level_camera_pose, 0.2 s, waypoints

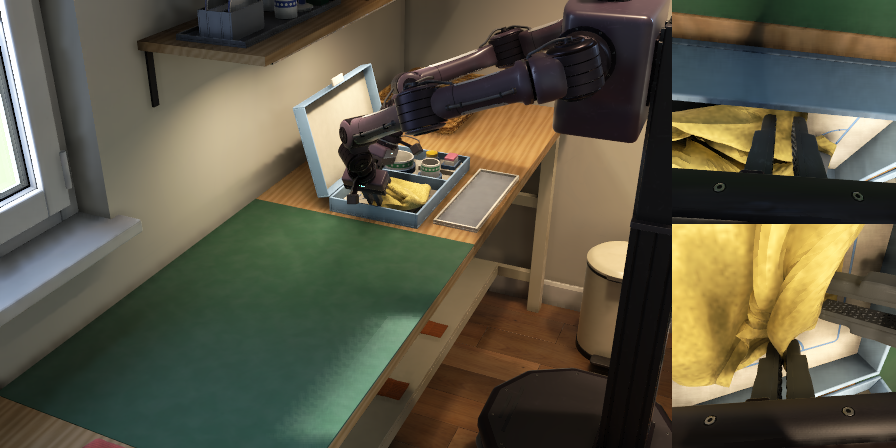R 67 922 1978, -36 91 -20, -38 -34 -86, 4. L 79 930 1917, 25 83 51, -90 0 43, 13. Base. Camera 954, -1 46 89, 100 2 0
R517731744464591480462466414004 L520733729525583551410500543013 B500500500

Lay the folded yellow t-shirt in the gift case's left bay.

R517730744464591480462466414000
